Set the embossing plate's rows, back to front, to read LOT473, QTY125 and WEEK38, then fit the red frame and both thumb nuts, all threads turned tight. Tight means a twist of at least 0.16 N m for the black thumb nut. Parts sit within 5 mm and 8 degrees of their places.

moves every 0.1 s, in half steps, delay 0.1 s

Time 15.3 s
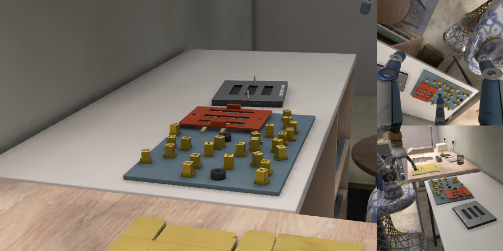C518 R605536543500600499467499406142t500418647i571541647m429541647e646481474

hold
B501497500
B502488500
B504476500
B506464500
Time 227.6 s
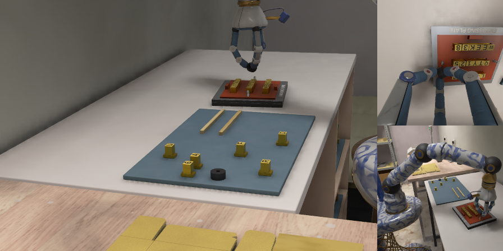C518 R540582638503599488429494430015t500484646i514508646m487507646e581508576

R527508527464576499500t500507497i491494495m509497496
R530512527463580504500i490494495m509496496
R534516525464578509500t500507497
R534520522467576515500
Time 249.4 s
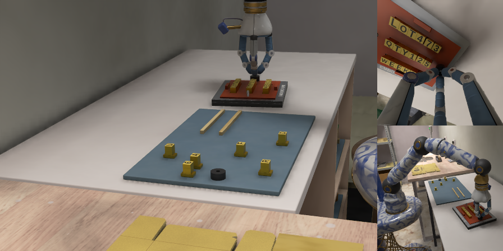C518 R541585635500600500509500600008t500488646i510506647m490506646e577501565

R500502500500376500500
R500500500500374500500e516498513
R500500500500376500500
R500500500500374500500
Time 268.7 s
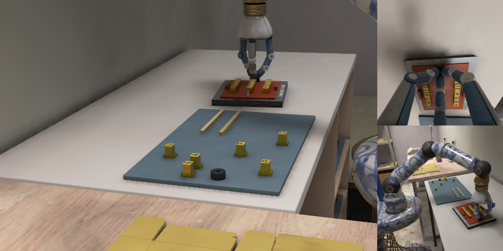C518 R541587635500600500574500433007t500489647i510506647m490506647e564509558

R500492500500374500500t500501500i500499500m499500500
R500498500500374500500t500502499i498499499m501499499
R500500500500376500500
R500500500500376500500
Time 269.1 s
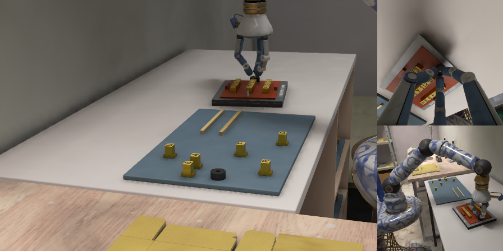C518 R541586635500600500599500513010t500487647i512506647m489506647e569505561

R500500500500374500500
R500502500500376500500
R500500500500376500500
R500500500500376500500
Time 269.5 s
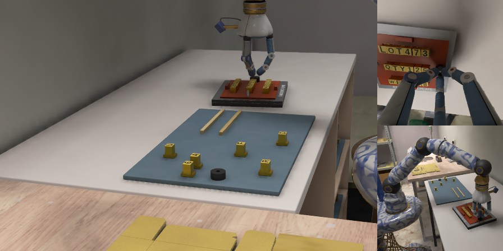C518 R541586635500600500552500586008t500488647i510506647m489506647e574502563

R500500500500376500500
R500502500500376500500
R500500500500374500500
R500500500500374500500
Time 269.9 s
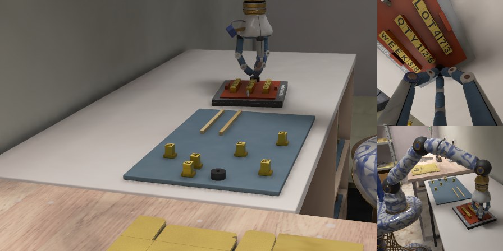C518 R541586635500600500466500594008t500488647i510506647m489506647e579501566

R501500498500376500500
R501502498500374500500e517498511
R502500501500376500500
R500500500500376500500
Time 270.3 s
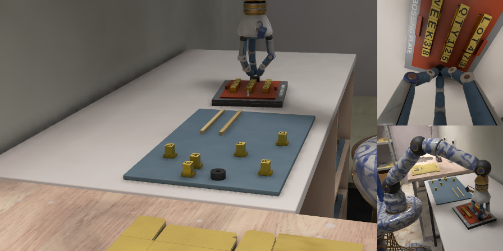C518 R541587635500600500405500532008t500488647i510506647m489506647e583500569

R500500500500376500500
R500502500500376500500
R500502500500374500500
R500500500500376500500
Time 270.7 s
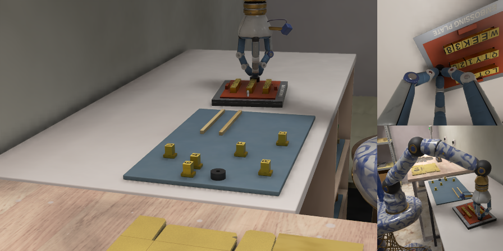C518 R541587635500600500416500446008t500488647i510506647m489506647e587500572

R500500500502376501500
R500500500502376501500
R501500498500374500500
R500500500500374500500
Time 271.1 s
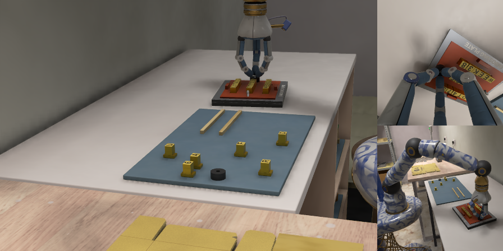C518 R541587635500600500488500401008t500488647i510506647m489506647e592501575

R500502500502384501500
R500500500502426501500
R500498500500470500500
hold
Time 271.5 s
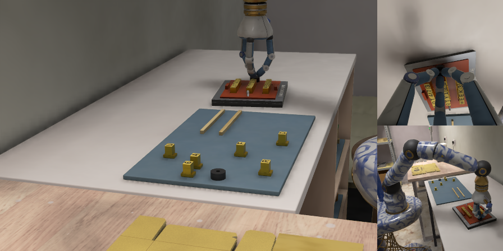C518 R541587635500600500560500420008t500488647i510506647m489506647e595501578

R500500500500500500500
R501502498500508500500
R501508498500548500500
R500512500500594500500
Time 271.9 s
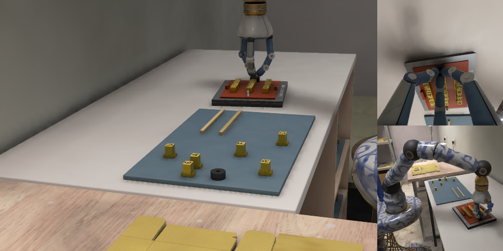C518 R542587635500600500561500420008t500488647i510506647m489506647e595502579

R500512500500618500500
R500512500498624499500
R500512500498624499500m501500500
R500512500498622499500
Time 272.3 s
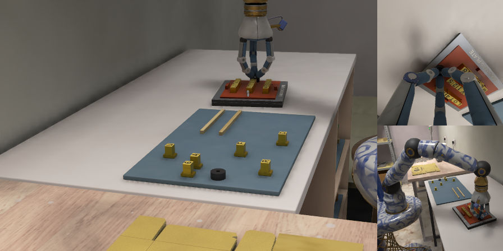C518 R541588635500600501491501400007t500488646i510506646m489506646e592501576

R500510500497624500500
R500510500497624500500
R501510498498624499500i500501501
R501510498498624499500i500502501m499499501
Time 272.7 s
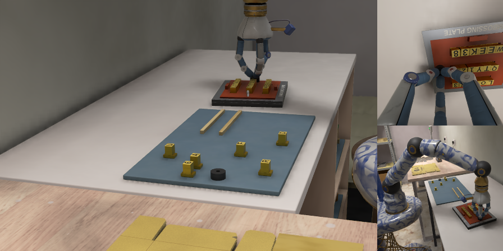C518 R541588635499600500418500443006t500490646i510504646m491507646e588500573

R501510498498624499500t500498501
R502510501497624500500i500503501
R503510500498622499500
R502510501498624499500t500497501i501503501m496496501
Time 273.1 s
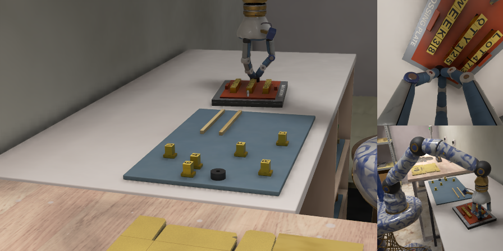C518 R541588635500600500404499527005t500490646i510504646m493508646e583500570

R500510500498626499500t500497502
R500510500500624500500i500504502m495497502
R501510498500624500500t500497502i501504502m495498502
R498510499497624500500t500496502i501504502
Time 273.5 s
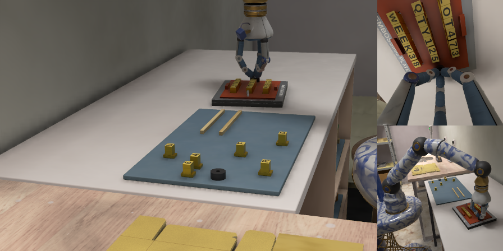C518 R542588635500600501459499591005t500490646i510505646m491505646e579501567

R500512500497624500500m495499502
R500512500498624499500i501505501m495499501
R500512500498624499500
R503512500498624499500t500501499
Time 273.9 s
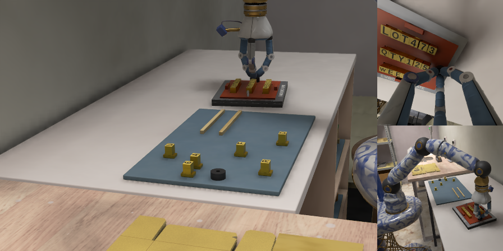C518 R541587635499600500543500590007t500486648i511503646m491505646e574503564

R501510498498624499500t500502499i500508502m494499502
R501510498498624499500
R503510500498624499500i499509502
R503510497498624499500i501508503
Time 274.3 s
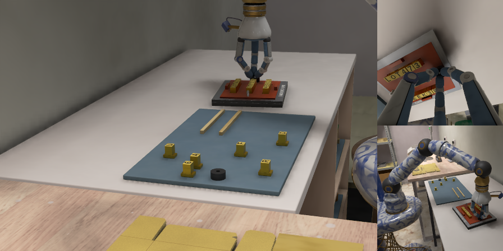C518 R541588635499600500597500524006t500488647i510505646m490505646e570505561

R503510497498624499500m494501503
R500510497498616499500
R500510497498588499500i503507503e475520490
R498510499500556500500m494501503
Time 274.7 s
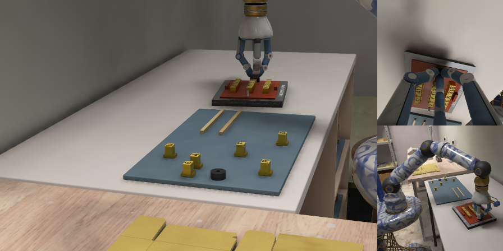C518 R541587635500600500582500443006t500488647i508506646m490505646e565508559

R498510499500526500500i504507503m494501503
Rm494501503
Ri505506503
hold
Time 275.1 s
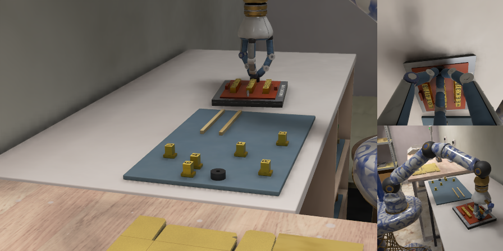C518 R541587635500600501565501424006t500488647i508507646m491506646e563509558

R498510499500492500500t500498500i508507503m491502503
R498500499500456500500t500492500i514510503m485506503
R498490499498418499500t500487500i521513502m478510502
R501490498498394499500i518509501m479511501
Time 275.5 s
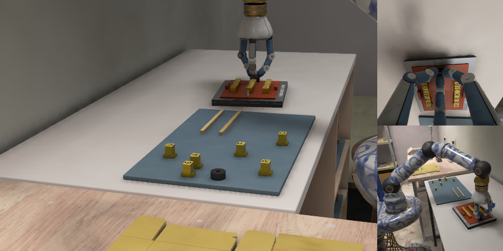C518 R541587635500600501573501432013t500486647i511510647m487506647e564509558

R501494498500388500500i505500499m495504499
R500500500500390500500i497496498m504500498
R500502500500390500500i495495499m508498499
R500502500499390502500i497497499
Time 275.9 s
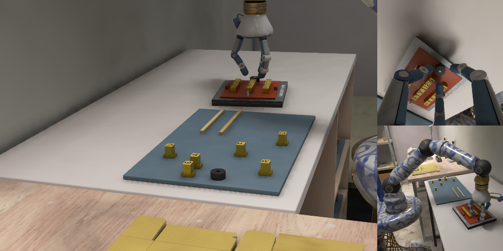C518 R541586635500600500600500502041t500475647i525516648m473514648e568505560

R500502500499396502500
R500500500500434500500
R498500499500476500500
hold
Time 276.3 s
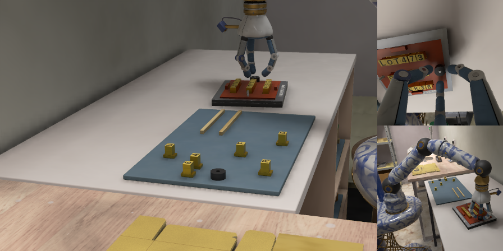C518 R541587635500600500577500564035t500475647i522513647m478513647e572503562

hold
R502512501500500500500
R503522500
R503522500
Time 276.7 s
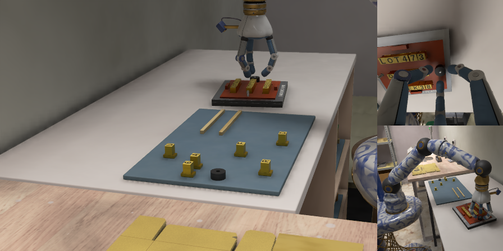C518 R541587635500600500576500565035t500475647i522513647m478513647e572504563

R500514500
hold
hold
Rt500504500i497498500m503498500
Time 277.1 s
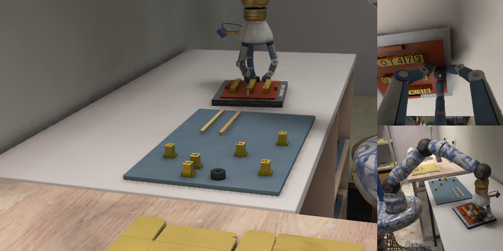C518 R542590635500600500576500565035t500475647i522513647m478513647e571504563

Rt500506500i495497500m505497500
hold
Rt500506500i495497500m505497500
Rt500506500i495497500m505497500
Rt500501500i499499500m505497500
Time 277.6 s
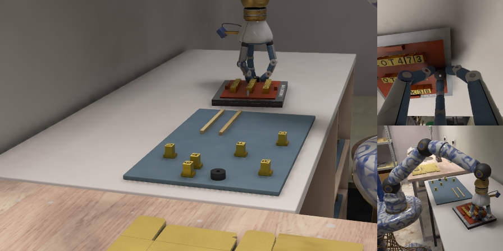C518 R541590635500600500576500565024t500480647i518510647m483510647e571504563

Rt500504498i495497497m505497498
Rt500511494i486492492m513492492
Rt500519491i478487487m520489487
Rt500520489i476487485m522487485
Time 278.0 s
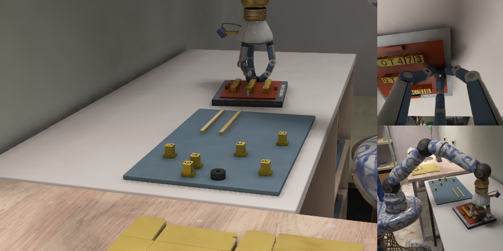C518 R541590635500600500576500565020t500482647i516509647m485509646e571504563

Rt500519490i477487486
Rm521487486
Rt500518491
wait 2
R502498501
R502498501500502500500
R500498500500514500500
R500498500500528500500
R500498500500534500500
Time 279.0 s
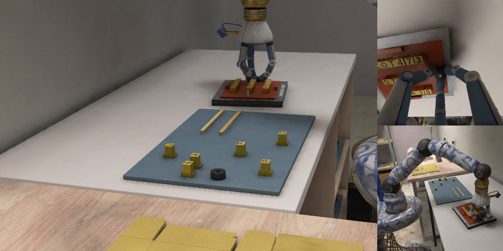C518 R541590635500600500580500560019t500483646i516508646m486509646e571504563

R502498501500534500500
R502498501500534500500
R500498503500534500500i474491485m517484487
R500498503500528500500
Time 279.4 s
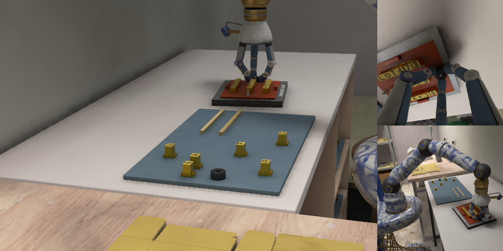C518 R541590634500600500592501540020t500483646i519505646m488512646e570505562

R500498503501518498500i473494485m516480487
R502498501501514498500
R502498501500514500500i472496486m515479487
R502498501500514500500
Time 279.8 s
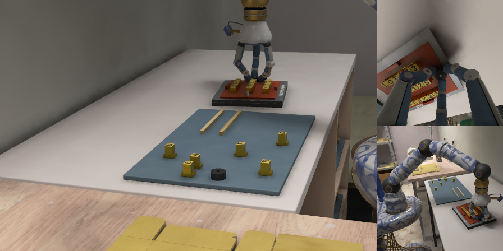C518 R541590634500600500596500528020t500483646i519505646m488512646e569505562

R500498503500512500500t501519490i471497485m515479486
R500498503500512500500
R502498501500512500500t501519490i471497485m515478486
R502498501500514500500
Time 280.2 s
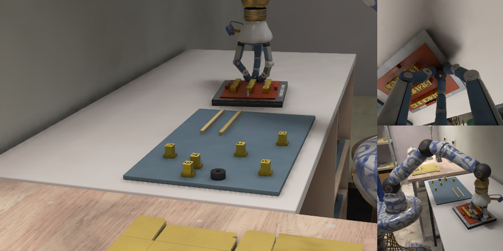C518 R541590635500600500598501520020t500483646i517507646m486510646e569506562

R502498501500514500500
R502498501500512500500
R503498500501514498500
R503498500501522498500
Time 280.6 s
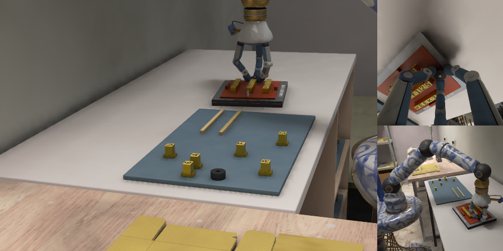C518 R541590635500600500599500512019t500483646i516508646m485510646e569506561

R503498500500528500500
R503498500500526500500
R502498501500520500500
R500500500500498500500t501519490i472497486m515477486
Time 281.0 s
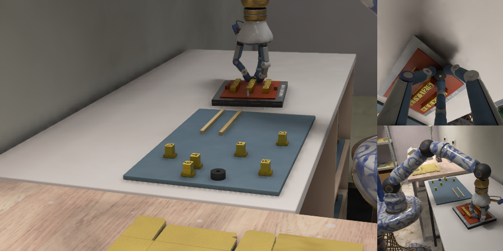C518 R541590635500600500600500495019t500483646i517507646m487511646e568506561

hold
Rt501518491i471498486m515476486
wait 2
Rt501515493i477496489m514481489
Rt500506498i491499497m505493497
Rt500499500i500501500m499500500
Rt500499500i501501500m499500500
Rt500498500i500502500m498500500
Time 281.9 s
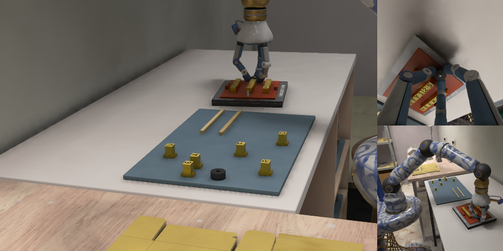C518 R541590635500600500600500498022t500481647i519507647m486512646e568506561

Rt500498500i501502500m498500500
Rt500496499i502503499m496501499
R500500500
hold
Rt500499500m498500500
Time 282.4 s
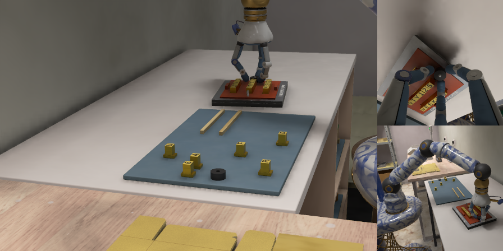C518 R541590635500600500600500498030t500477646i521510646m482513646e568506561

Ri500501501m499499501
R500496500i499501501m499499501
R500490500m499499501
R500482500i499501500
R500474500
R500466500
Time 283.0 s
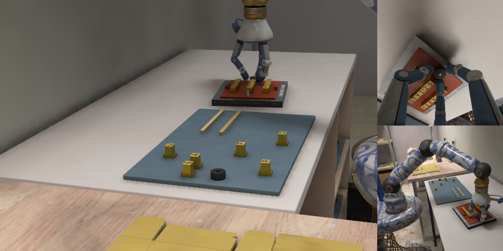C518 R541588635500600500600500498031t500476646i520511647m480512647e568506560

R500462500
R500474500
hold
hold
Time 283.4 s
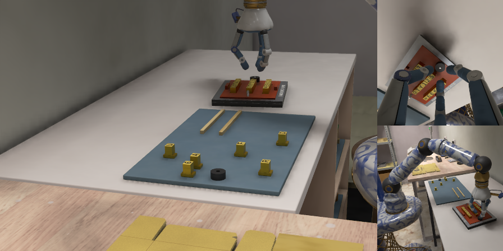C518 R541582635500600500600500498031t500476646i520512647m480512647e569504560

R501500498
hold
Rt500497501i503502500m498501500
R498494496500498500500m497501500
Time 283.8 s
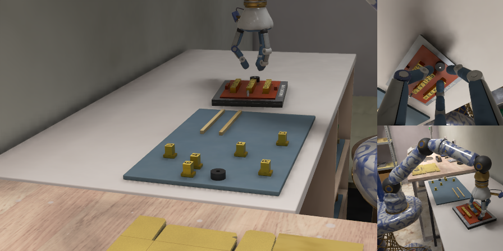C518 R541582635500600500600500498031t500476646i520512647m480512647e569504560

R497486487500496500500
R494482467500492500500m498501500
R489482444500486500500
R481486412500478500500
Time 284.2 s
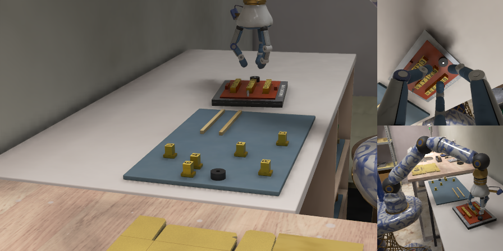C518 R540579630500600500600500502037t500474647i523513647m477513647e570502557

R476492390500472500500
R473496375500468500500
R472498369498466499500
R472500369498466499500
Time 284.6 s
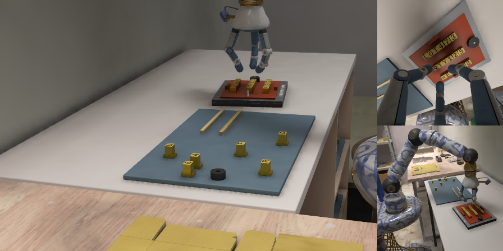C518 R535578607499600501597501522037t500474647i523513647m477514647e574492542

R472500369498466499500
R472498369498466499500
R474498368498466499500
R472498369498466499500
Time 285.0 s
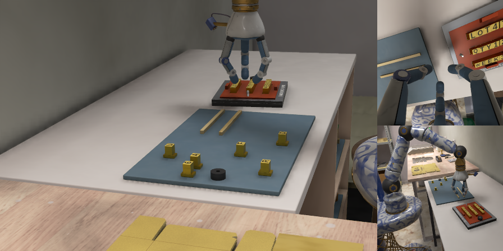C518 R529578580500600500589500546037t500474647i523513647m477514647e583484529

R472498369500466500500
R472500369498466499500
R474500370497466500500
R471500371497466500500
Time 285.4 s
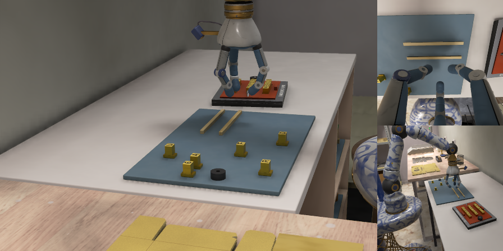C518 R524578553500600501575500566037t500474647i523513647m477514647e590481521

R472498369499466502500
R472498366500466500500
R474500370498468499500
R472500369498468499500
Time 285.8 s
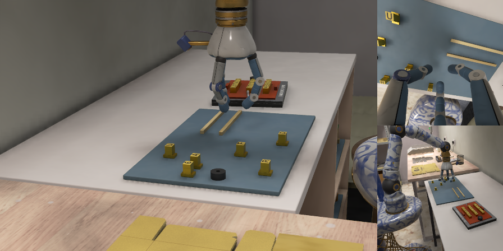C518 R518578525500600501557499582037t500474647i523513647m477514647e591481515

R472500369497466500500
R474502370497466500500
R474506373499466502500
R476516387499470502500
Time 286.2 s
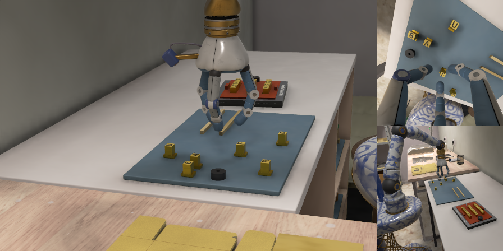C518 R512578498500600500535500594037t500474647i523513647m477514647e587483507

R480526407497476500500
R486534437497484500500
R492534465499492502500
R496524486e493510484
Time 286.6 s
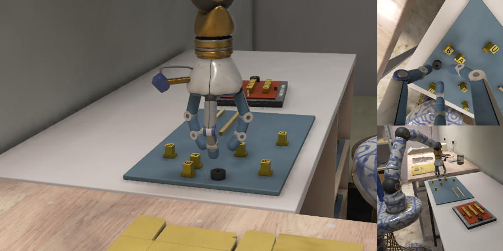C518 R508584481500600500520500598037t500474647i523513647m477514647e581488500

R498514496
R500506500500500500500
hold
hold
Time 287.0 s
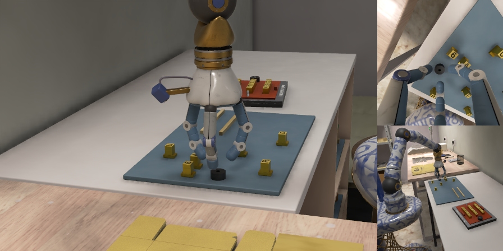C518 R508587480500600500520500598037t500474647i523513647m477514647e580490497

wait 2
R504512501
R507526501
R507532501
R502526501
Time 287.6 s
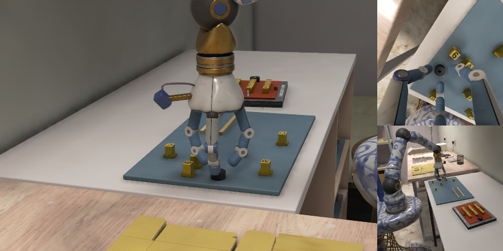C518 R509590480500600500520500598037t500474647i523513647m477514647e580490497

R502518501
R500508500
R500502500
hold
